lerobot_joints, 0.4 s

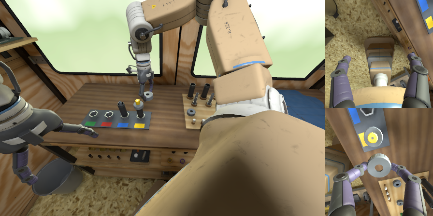R joints -40 143 38 100 -65 33 -144, 405 -364 195, -1 -1 -100, 30 -95 0, 46, tips 0 -32 146, 0 31 146. L joints 135 -12 -106 81 -71 45 -86, 347 -2 253, 0 0 -100, 0 -100 0, 126, tips 0 75 146, 0 -74 147. Torso joints 430. Base. Head -52 45. Camera 78 -66 541, 43 -56 -71, -79 -62 0
{"right_j1.pos": -39.6, "right_j2.pos": 143.4, "right_j3.pos": 37.6, "right_j4.pos": 100.3, "right_j5.pos": -64.9, "right_j6.pos": 32.6, "right_j7.pos": -143.9, "right_grip.pos": 37, "right_thumb_x.pos": 0.0, "right_thumb_y.pos": -31.5, "right_thumb_z.pos": 145.7, "right_index_x.pos": 0.0, "right_index_y.pos": 31.3, "right_index_z.pos": 146.4, "left_j1.pos": 134.9, "left_j2.pos": -11.6, "left_j3.pos": -106.5, "left_j4.pos": 81.0, "left_j5.pos": -70.9, "left_j6.pos": 44.8, "left_j7.pos": -85.8, "left_grip.pos": 100, "left_thumb_x.pos": 0.0, "left_thumb_y.pos": 74.6, "left_thumb_z.pos": 146.0, "left_index_x.pos": 0.0, "left_index_y.pos": -74.0, "left_index_z.pos": 146.6, "t1.pos": 430.0, "forward.pos": 0.0, "left.pos": 0.0, "turn_left.pos": 0.0, "pan.pos": -52.0, "tilt.pos": 45.0}

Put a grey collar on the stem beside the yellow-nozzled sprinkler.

{"right_j1.pos": -40.0, "right_j2.pos": 144.0, "right_j3.pos": 37.6, "right_j4.pos": 99.6, "right_j5.pos": -64.8, "right_j6.pos": 32.9, "right_j7.pos": -143.9, "right_grip.pos": 25, "right_thumb_x.pos": 0.0, "right_thumb_y.pos": -14.2, "right_thumb_z.pos": 141.0, "right_index_x.pos": 0.0, "right_index_y.pos": 5.5, "right_index_z.pos": 139.2, "left_j1.pos": 134.6, "left_j2.pos": -11.4, "left_j3.pos": -106.9, "left_j4.pos": 80.8, "left_j5.pos": -70.8, "left_j6.pos": 44.8, "left_j7.pos": -86.3, "left_grip.pos": 100, "left_thumb_x.pos": 0.0, "left_thumb_y.pos": 74.6, "left_thumb_z.pos": 146.0, "left_index_x.pos": 0.0, "left_index_y.pos": -74.0, "left_index_z.pos": 146.6, "t1.pos": 430.0, "forward.pos": 33.6, "left.pos": 25.1, "turn_left.pos": -0.1, "pan.pos": -51.9, "tilt.pos": 45.0}
